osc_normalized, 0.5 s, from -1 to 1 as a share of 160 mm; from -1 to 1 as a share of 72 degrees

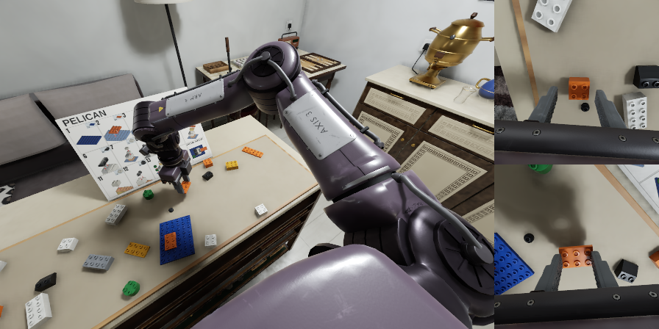R 563 -73 65, 0 0 -100, 73 -69 1, 41. L 486 446 56, 0 0 -100, -14 -99 0, 53. Base. Camera 123 -42 580, 56 -38 -73, -56 -83 0

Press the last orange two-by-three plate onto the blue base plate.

[-0.716, 0.338, 0.000, 0.002, 0.000, 0.293, 0.98, -0.002, 0.000, 0.001, 0.000, 0.000, 0.000, 0.04, 0.000, 0.000, 0.000]
